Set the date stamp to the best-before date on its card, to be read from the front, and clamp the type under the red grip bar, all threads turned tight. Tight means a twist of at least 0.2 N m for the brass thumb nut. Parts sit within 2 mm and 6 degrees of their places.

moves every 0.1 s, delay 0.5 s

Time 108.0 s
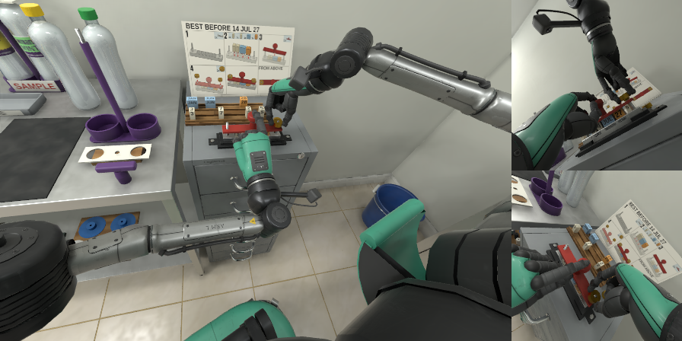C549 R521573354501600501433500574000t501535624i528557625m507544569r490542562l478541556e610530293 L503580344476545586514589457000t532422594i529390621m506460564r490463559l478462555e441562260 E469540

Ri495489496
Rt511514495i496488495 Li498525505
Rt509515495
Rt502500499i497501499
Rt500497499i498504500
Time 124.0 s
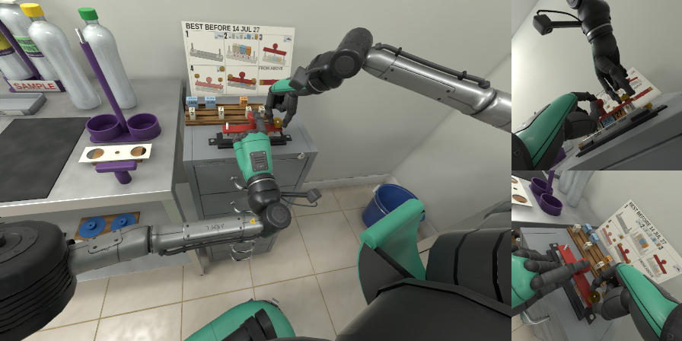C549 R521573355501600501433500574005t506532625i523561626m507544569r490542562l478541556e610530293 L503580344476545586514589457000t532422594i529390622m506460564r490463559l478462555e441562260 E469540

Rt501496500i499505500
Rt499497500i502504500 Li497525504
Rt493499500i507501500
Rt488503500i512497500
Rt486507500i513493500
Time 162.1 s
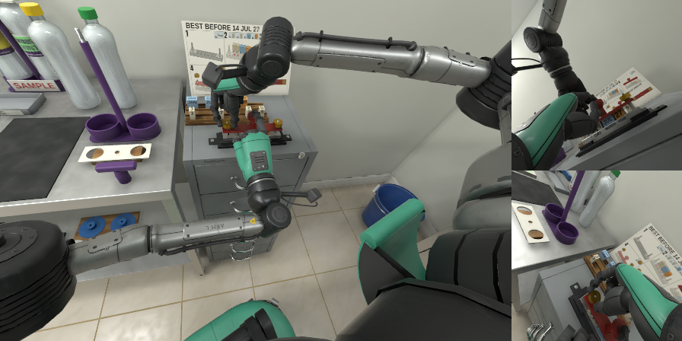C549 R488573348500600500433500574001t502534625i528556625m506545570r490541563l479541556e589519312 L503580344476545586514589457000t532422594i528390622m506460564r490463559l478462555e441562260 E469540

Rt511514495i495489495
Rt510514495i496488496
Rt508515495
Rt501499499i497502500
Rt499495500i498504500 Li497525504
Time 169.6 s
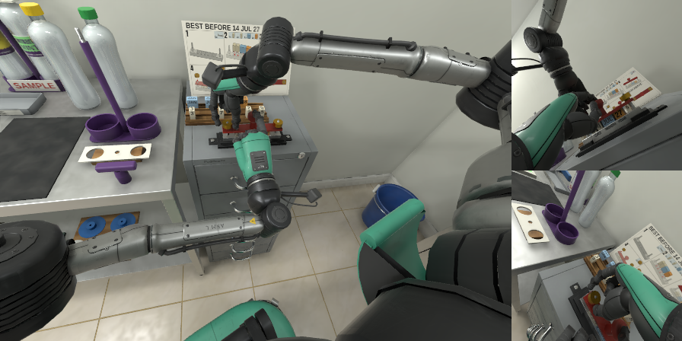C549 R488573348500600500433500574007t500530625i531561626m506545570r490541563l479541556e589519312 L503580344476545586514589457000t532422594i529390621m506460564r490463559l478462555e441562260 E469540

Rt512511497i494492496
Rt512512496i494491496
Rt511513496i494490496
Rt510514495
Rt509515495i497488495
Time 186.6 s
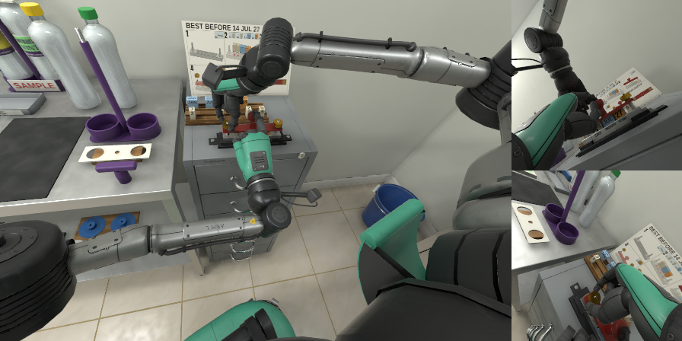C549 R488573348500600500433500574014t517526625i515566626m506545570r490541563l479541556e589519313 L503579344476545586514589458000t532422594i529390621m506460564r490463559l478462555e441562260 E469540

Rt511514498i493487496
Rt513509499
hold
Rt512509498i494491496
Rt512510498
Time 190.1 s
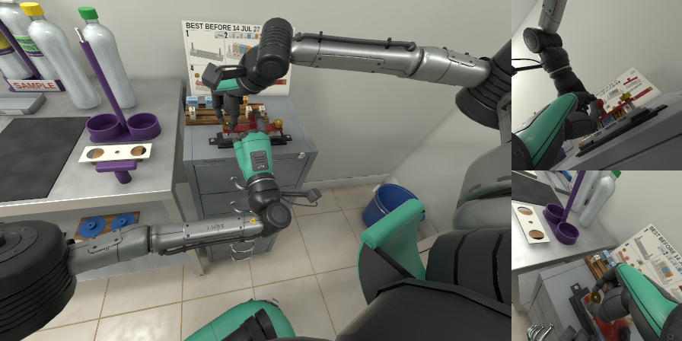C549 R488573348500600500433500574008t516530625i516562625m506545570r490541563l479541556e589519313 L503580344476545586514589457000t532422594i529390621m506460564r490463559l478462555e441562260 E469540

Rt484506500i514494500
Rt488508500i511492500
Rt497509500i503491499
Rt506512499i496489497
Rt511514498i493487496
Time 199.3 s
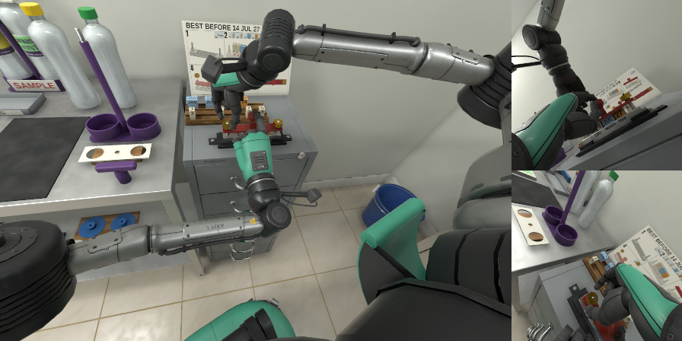C549 R488570348500600500433500574020t515523624i515571626m506545573r490540566l478540559e589519312 L503580344476545586514589457000t532422594i529390621m506460564r490463559l478462555e441562260 E469540

hold
R500500502 Li497525506
hold
Rt500498501i500503501m500500502 L499508501
Rt500490502i501512502m499502516 L499508501
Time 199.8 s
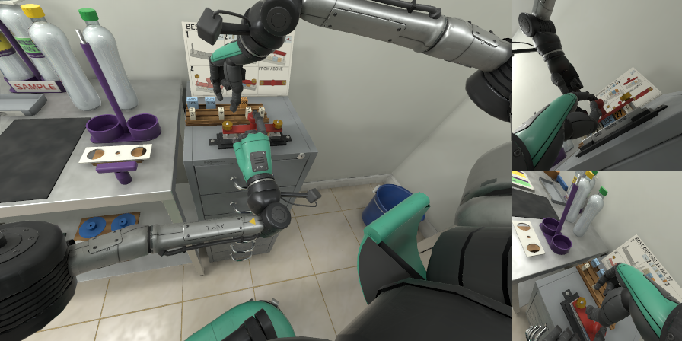C549 R488558348500600501433499574020t515522624i515571626m507544574r490540566l478540559e589516312 L503580344476545586514589457000t532422594i529390621m506460564r490463559l478462555e441562260 E469540

Rt500478501i502523501m497519539 Li497524505
Rt500471498i505527498m497546546
Rt500476497i506521497m501553532
Ri506512497m502539512
Rm503522501 Li498525505
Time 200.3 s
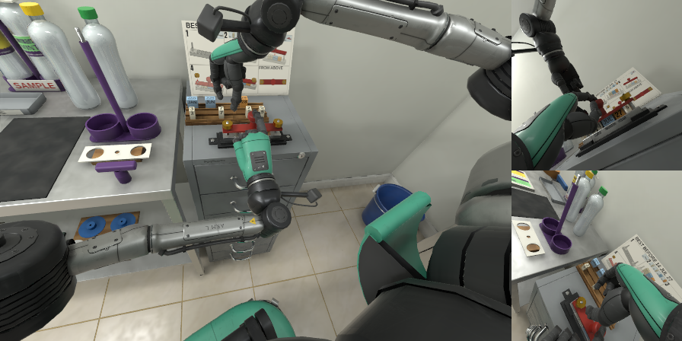C549 R488558348500600501433500574022t515521625i515574626m506544576r490540566l478540559e589515312 L503580344476545586514589458000t532422594i529390621m506460564r490463559l478462555e441562260 E469540

hold
Ri501500500
hold
hold
hold
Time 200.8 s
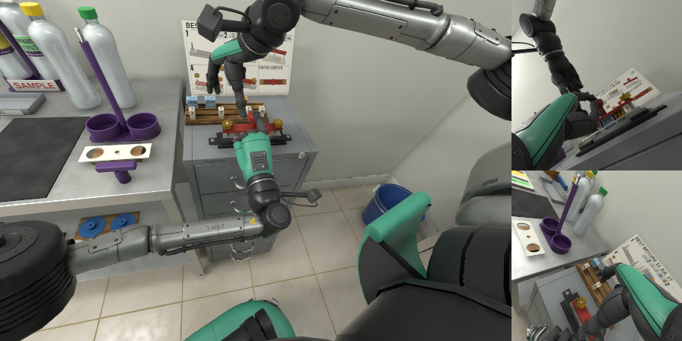C549 R488558348500600501433500574096t515489623i522605624m506599626r490540566l478540559e589515312 L503580344476545586514589457000t532422594i528390621m506460564r490463559l478462555e441562260 E469540

Li498525504
R500501501t500508501i500492501m500497500
R500504501t500514501i500486501m500491500
R500506501t500515501i500485501m500488500
R500507501t500512500i500488500m500488500 Li497525505
R500507501t500513500i500488500m500488500 Li497526505
R500507501t500514500i500488500m500488500
R500507501t500513500i500488500m500488500
R500507501t500510500i500495500m500488500
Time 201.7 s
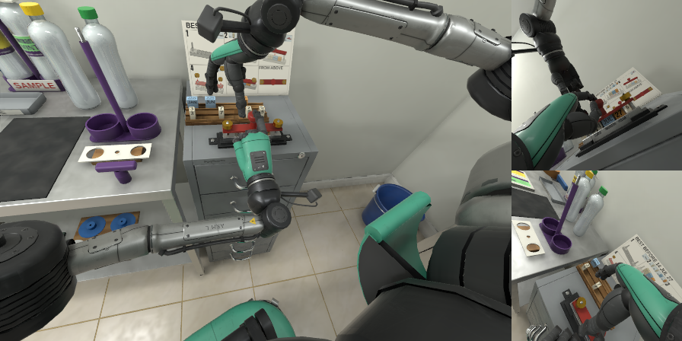C549 R488558348500600501433500574089t515496624i524597625m507602625r490540566l478540559e589515312 L503580344476545586514589458000t532422594i529390621m506460564r490463559l478462555e441562260 E469540

R500507501t500502500i500495500m500489500
R500507501t500502500i500496500m500494500
R500507501i500498500m500499500
R500507501t501511498i499495499m500496498r500500498l501500499 Li497526506
R500507501t500501500i500499500m500499500r500500499l501500501
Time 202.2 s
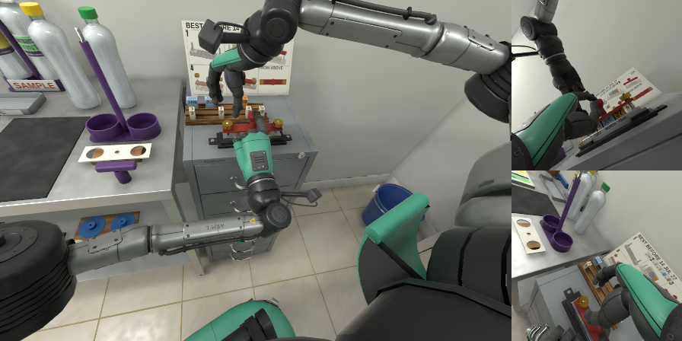C549 R488562348500600500433500574048t515517624i524577625m507582626r490540566l478540559e589516312 L503580344476545586514589458000t532422594i529390621m506460564r490463559l478462555e441562260 E469540

R500506501r500500501
R500506501r500500501
R500507501i500501500
R500507501
R500507501 Li498527505
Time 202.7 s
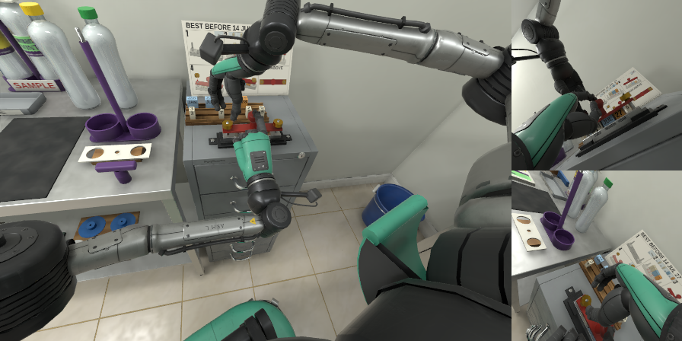C549 R488565348500600501433500574033t515523624i524571625m507572625r490540566l478539559e589517312 L503580344476545586514589457000t532422594i529390621m506460564r490463559l478462555e441562260 E469540

R500507501
R500507501
R500506502 Li497527505
R500506502
R500507501
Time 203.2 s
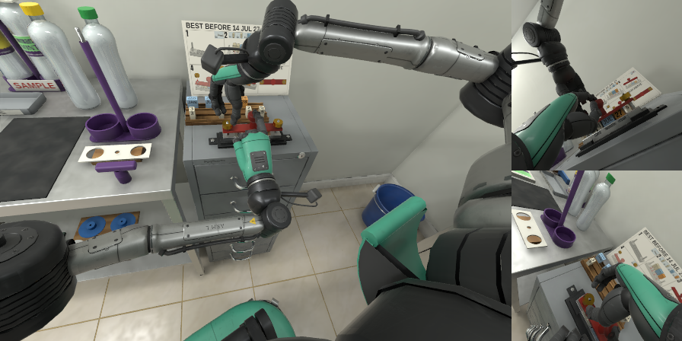C549 R488568348500600501433500574034t515522624i524571625m507572625r490540566l479539560e589518312 L503580344476545586514589457000t532422594i529390621m506460564r490463559l478462555e441562260 E469540

R499507501
R500506501
hold
hold
Rt500502500i500499500m500498500
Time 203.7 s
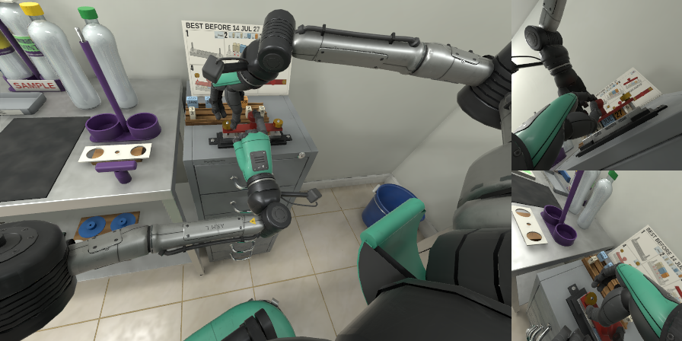C549 R489571349500600501433500574034t515522624i524571625m507572625r490540566l479539560e589519312 L503579344476545586514589458000t532422594i529390621m506460564r490463559l478462555e441562260 E469540

Rt500505500i500495500m500495500
Rt500505500m500495500
Rt500505500i500495500m500494500
Rt500505500i500495500m500494500
Rt500499500i500495500m500494500
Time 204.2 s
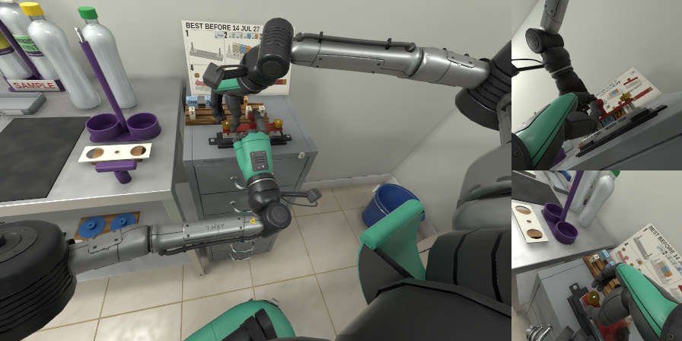C549 R488573349500600500433500574034t515522624i524571625m507572625r490540566l479539560e589520313 L503579344476545586514590458000t532422594i529390621m506460564r490463559l478462555e441562260 E469540

R499501501i500495500m500494500
Ri500495500m500499499
Ri500495500
Li497527504
Rt501510498i499496498m499494498r500500499l500500499
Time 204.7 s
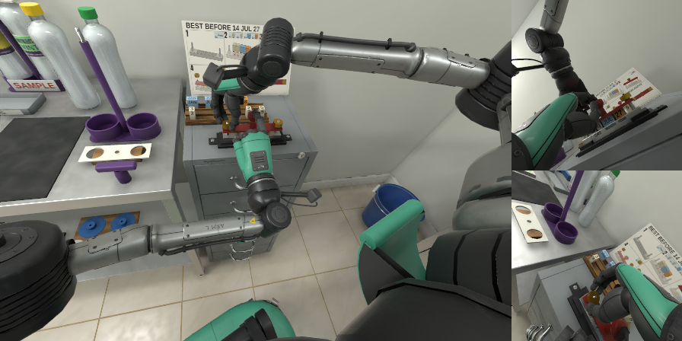C549 R488573349500600501433500574021t515527625i524564625m507563626r490540566l479539560e589520313 L503579344476545586514589458000t532422594i529390621m506460564r490463559l478462555e441562260 E469540

Rt502518495i498493497m499490497r500500497l500500497
Rt502524492i498490495m499488495
Rt502522493r500500497l501500497
Ri498490496m500488495r500500497l501500498 Li497527505
Rr500500497l501500498
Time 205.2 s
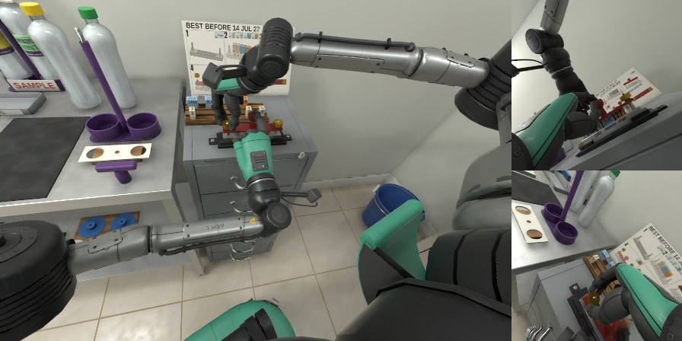C549 R488573349500600501433500574020t515525625i524559626m507562625r490540566l479539560e589520313 L503579344477544586514590458000t532422594i529390621m506460564r490463559l478462555e441562260 E469540

Rr500500497l500500498
hold
R501500501500503500500r500501497l500500498
R501500501500506501500
R500500501500508501500t501522493r500501498l500501498
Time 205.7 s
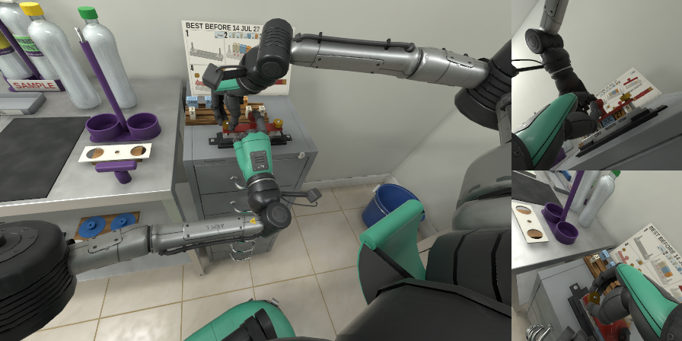C549 R488574348500600501433500574016t515528624i524558625m506560625r490540562l479540556e589520313 L503579344476545586514590458000t532422594i529390621m506460564r490463559l478462555e441562260 E469540

R500500501500508500500t502525492i498488496m498486494
R500500501500509500500t504528489i498487495m498484492r499501499 Li497527506
R501500502500509500500t505530489i498486495m499483492l500501499e496495502
R501500501500509500500r500501499
R501500501500508500500i497487495r500501499
R500500501499508500500r500501499
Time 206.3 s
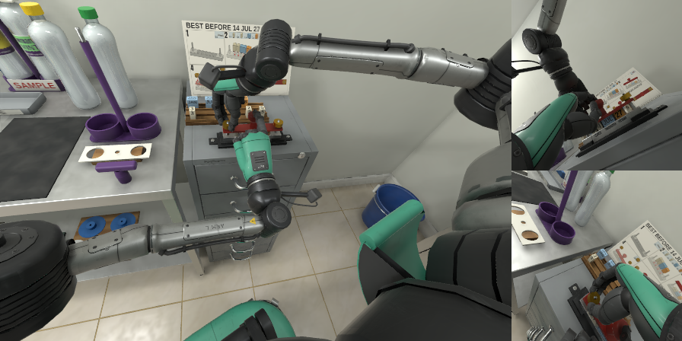C549 R488574348499600501438499579016t514528624i523558625m507561625r490541558l479540553e588520313 L503579344477545586514589458000t532422594i529390621m506460564r490463559l478462555e441562260 E469540

R500500501499509500500 Li497527505
R501500501500509500500t508530489m498482491r500501499 Li497527505
R501500500500508500500
R501500500500508500500
R501500501500509500500
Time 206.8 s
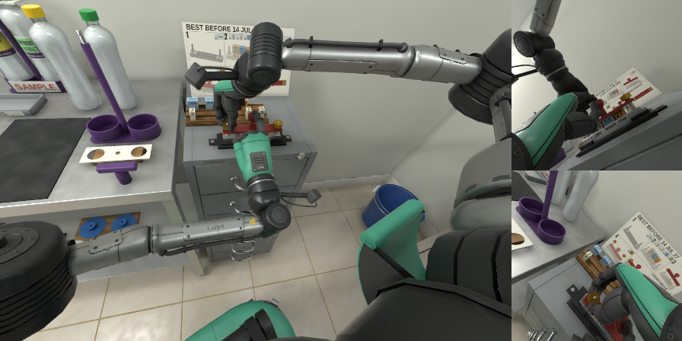C550 R490575353500600501451499587015t512529624i525557625m507561626r490542556l478541551e588520318 L505581348476545586514590458000t532422594i529390622m506460564r490463559l478462555e443563264 E469540

R501500501500509500500t511529489m496480490
R501500501499509500500
R501500501499509500500
R501500501500509500500t513529489m503484492
R501500501500509500500e492494503 Li497526504
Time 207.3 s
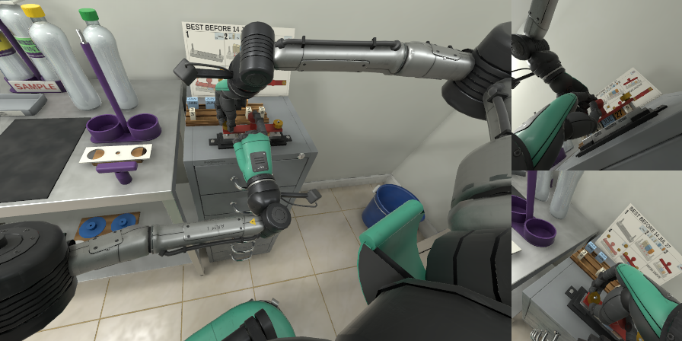C549 R488574349499600501464499593015t510529624i525557625m509562626r490543556l478542551e583518316 L503580344477544586514590458000t532422594i529390622m506460564r490463559l478462555e441562260 E469540

R501500501500509500500
R501500501500509500500i496486494
R501500501500509500500
R501500501499510500500t514529488m500483491
R500500500499510500500
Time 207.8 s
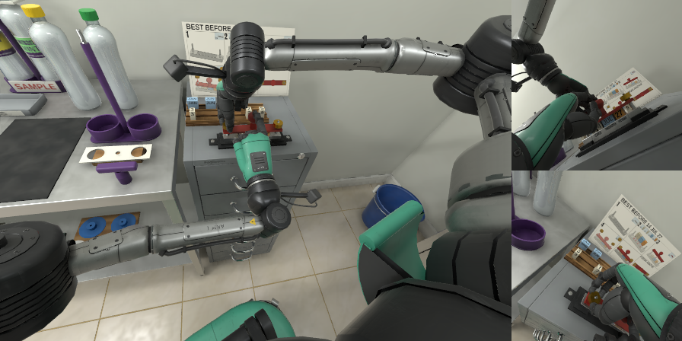C549 R488574349499600501478499598013t510530624i525557625m502559625r490543556l478542551e580517317 L503580344477544586514590458000t532422594i529390622m506460564r490463559l478462555e441562260 E469540

R500500500500509500500
R500500500500509500500t516529488m498481490
R500500501500507500500 Li497526505
hold
R499500500499501500500t517529488i494483493
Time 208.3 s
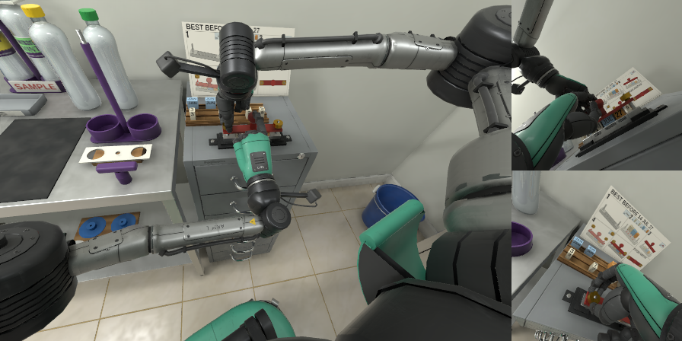C549 R489574349499600501493499600013t510530624i526557625m506560625r490543556l478542551e576515318 L503580344476545586514589458000t532422594i529390621m506460564r490463559l478462555e441562260 E469540

hold
hold
R498500499500504500500t517530487
R498500499500507500500
R498500499500509500500 Li498526506
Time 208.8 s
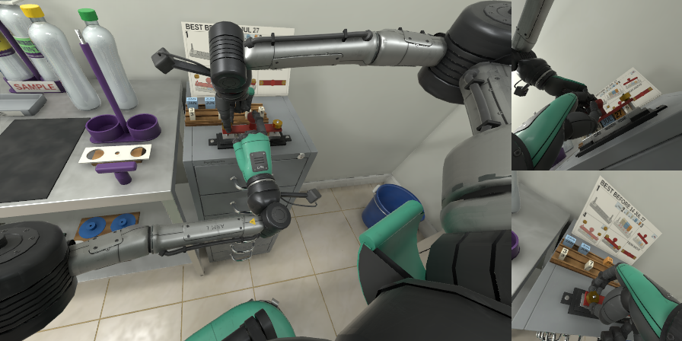C549 R489574349499600502505498600014t511530624i526559625m510560625r490543556l478542551e573515319 L503580344476545586514590458000t532422594i528390621m506460564r490463559l478462555e441562260 E469540

R498500499499508500500t519531487i498483493m495481490
R498500499499506500500 Li498527506
hold
hold
R499500501500500500500
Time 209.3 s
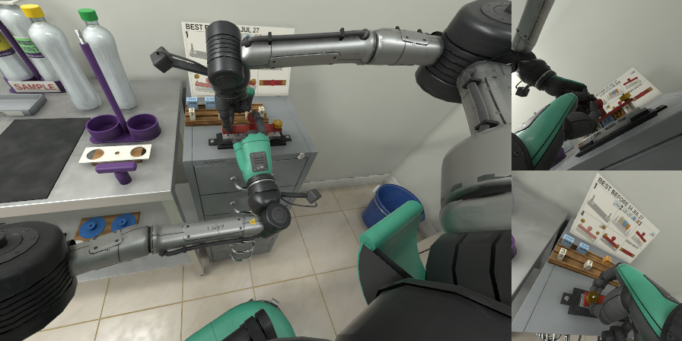C549 R490576352500600501511499599015t511529624i523560626m510560625r490543556l478542551e573517322 L505582347477544587513590458000t532422594i528390621m506460564r490463559l478462555e441564263 E469540

Ri496482492m495480489
R499500500 Li498526505
Rm497483491
Ri495480491m502496498
Ri495478491m503500500
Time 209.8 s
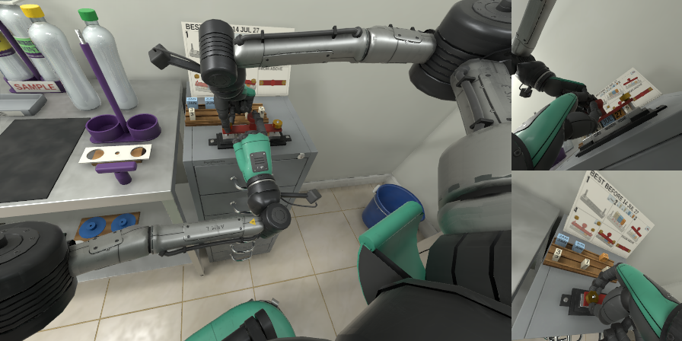C549 R491576352500600501518499598015t512529624i524559626m510560625r490543556l478542551e571517323 L505582347477544587513590458000t532422594i528390622m506460564r490463559l478462555e441564263 E469540

Rt512523491i496483493m502500500
Rt503507498i498493498m499499500
Rt498499500i499500500m498499500
Rt499498500i499500500m498500500
Rt501498500i500501500m499501499 Li498527504
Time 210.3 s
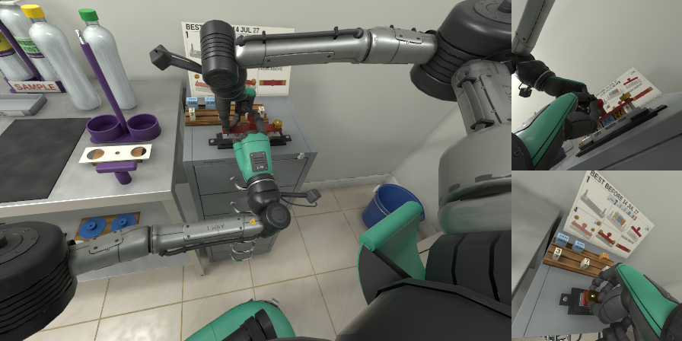C550 R490575353500600501517499598010t514530624i525561626m503550621r490543556l478542551e571516324 L503581348477545586514589458000t532422594i529390621m506460564r490463559l478462555e440563264 E469540

Rt502498500i500502500m499502500
Rt502496500i499506499m499509501r500498502l500499501
Rt502492500i499509499m501518503r500499503l501497503
Ri499507499m504519503r500498507l501498505
Rt501498500i499503500m503510502l500499503
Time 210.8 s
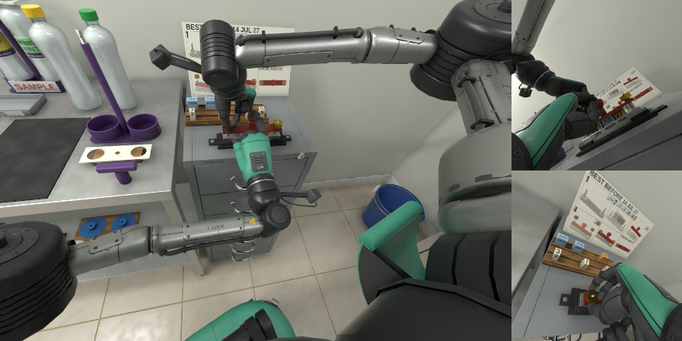C549 R490574349501600501518499598014t512528624i525563626m503552622r490543556l478542551e570515320 L503580344476545586514589458000t532422594i529390621m506460564r490463559l478462555e441562260 E469540

Rm503502501l500500502
Rr500500502l500500502
Rr500500502
Rt500501501r500500502 Li497527505
Rr500500502l501500502
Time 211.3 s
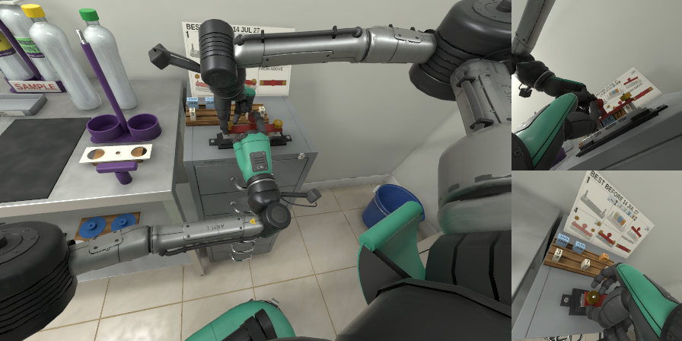C549 R489574349500600501518499598034t515521624i524571625m503569624r490541559l479539554e570515320 L503580344476545586514589458000t532422594i530390621m506460564r490463559l478462555e441562260 E469540

R500499501
R500490502499498500500
R502479503499495500500l500500501
R510468510498486499500 Li496527506
R521464517497477498500
R532465521496472498500 Li496527506
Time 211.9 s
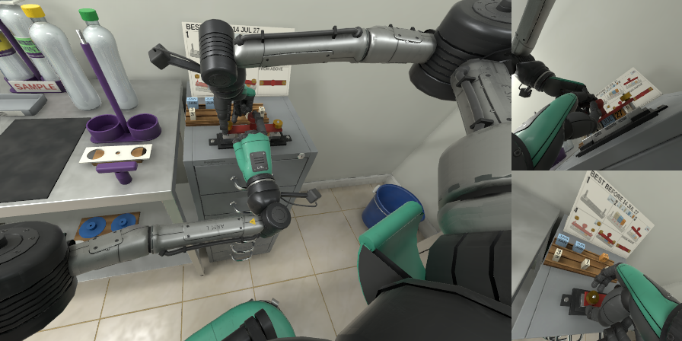C549 R489574349500600501517499598034t515522625i524572625m506571625r490540565l479539558e570515321 L503580344476545586514590458000t532422594i529390621m506460564r490463559l478462555e441562260 E469540

R538473520497470499500
R544488514498470501500 Li497527505
R548503506500472502500 Li498526505
R544520498502474502500
R535531494503477502500
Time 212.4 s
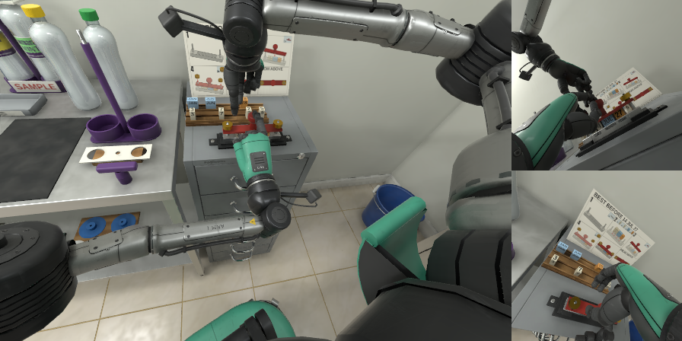C549 R495560353502600498494502600034t515522625i524572625m506571625r490540566l479539559e579513317 L503580344477545586514589458000t532422594i529390622m506460564r490463559l478462555e441562260 E469540

R521532494502481501500
R510525497502486501500
R503514499501492501500
hold
R500501501
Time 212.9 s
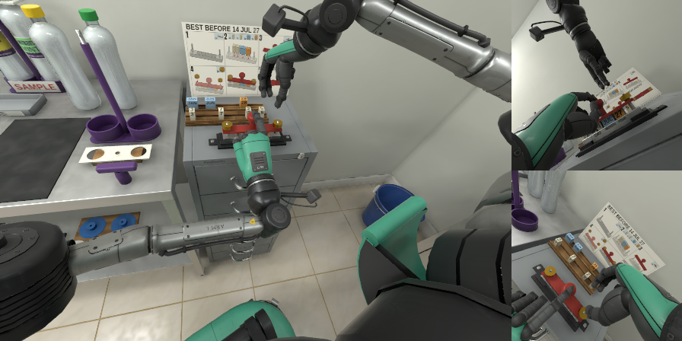C549 R516560357501600498447502585034t515522625i524572625m506571625r490540566l479539560e603524301 L503580344476545586514590458000t532422594i528390622m506460564r490463559l478462555e441562260 E469540

hold
R499502502 Li497526504
R499507501500500499500
R500513501
R500515501
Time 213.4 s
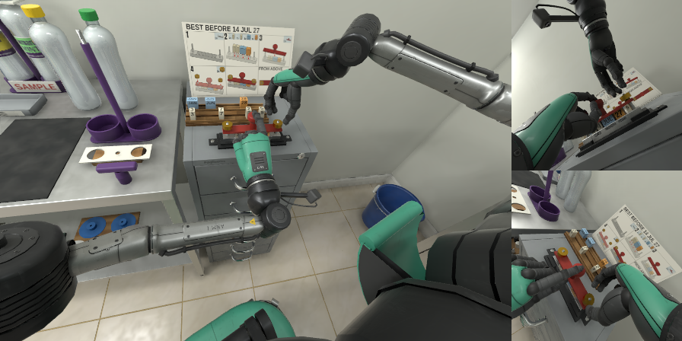C549 R521568355499600501433499574034t515522625i524572625m506571625r490540566l479539560e610530293 L503580344476545586514590458000t532422594i529390622m506460564r490463559l478462555e441562260 E469540

R500513501 Li498526505
R500507501
hold
hold
Rt500504500i500497500m500498500
Rt500506500i500495500m500495500
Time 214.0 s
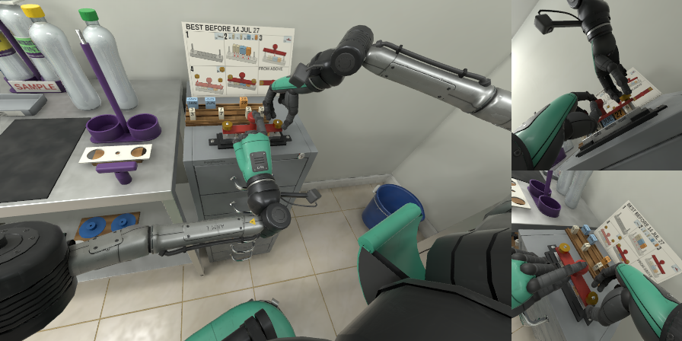C549 R520573355500600501433500574034t515522625i524572625m506571625r490540566l479539560e609530293 L503580344476545586514589458000t532422594i528390621m506460564r490463559l478462555e441562260 E469540

Rt500506500i500495500
Rt500506500i500495500m501495500
Rt500500499i500495500m501495500
Ri500495500m500495500
Ri500494500m500495500
Ri500494500m499500500 Li497526506
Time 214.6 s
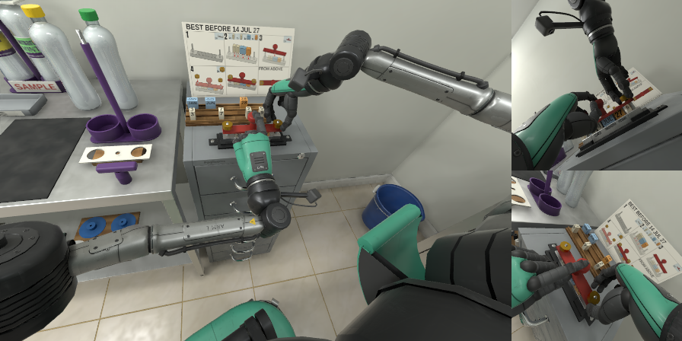C549 R521574355500600501433500574026t515526625i524568626m506568625r490540566l479539560e610530293 L503580344476545586514589458000t532422594i529390621m506460564r490463559l478462555e441562260 E469540

Ri500496500m500501500
Rt501512498i499495498m500494498r500500499l500500499
Rt502521494i498491496m500489496r500500497l501500497
Rt501519495m499490496
Rt501521493i498490496m499490495r500500497l501501497
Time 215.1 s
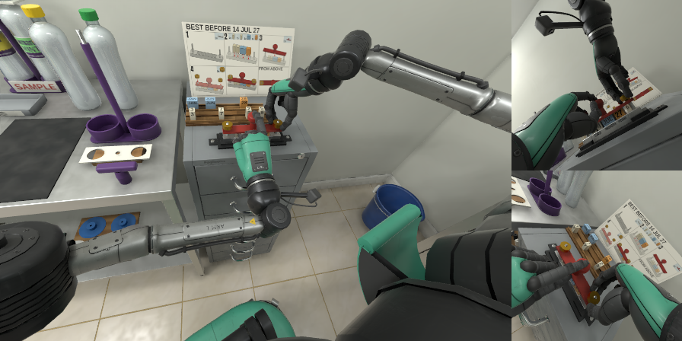C549 R520574355500600501433499574020t515526624i524561626m506562626r490540566l479539560e610530293 L503580344476545586514589458000t532422594i529390621m506460564r490463559l478462555e441562260 E469540

Rr500500497l501500497
Rl500500498
Ri498490496r500500497l500500498 Li497526505
hold
Rt501519494r500501497l500501498
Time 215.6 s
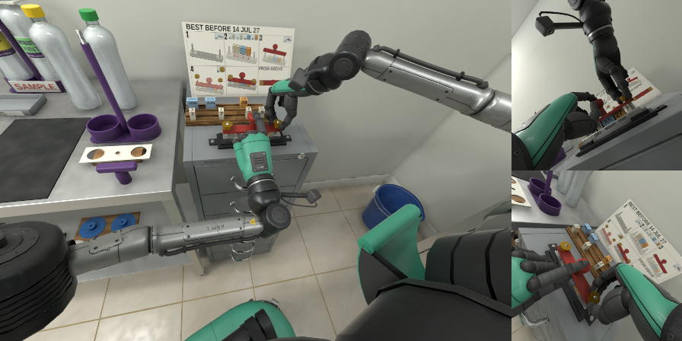C549 R520574355500600501433500574016t516528624i524559625m506561625r490540563l479539557e610530293 L503580344476545586514589458000t532422594i529390621m506460564r490463559l478462555e441562260 E469540

Li497527505
R500500502500502500500
R500500502500505500500r499501499l500501499
R500500502500507500500t501521493i498489496m500489495r499501499
R500500501500508500500t502524491i498488495m499488494l500501499
R500500501500509500500t503527490i498487495m499486494r500501499 Li497526504
R501500502500509501500t504528489i498486494m499485493
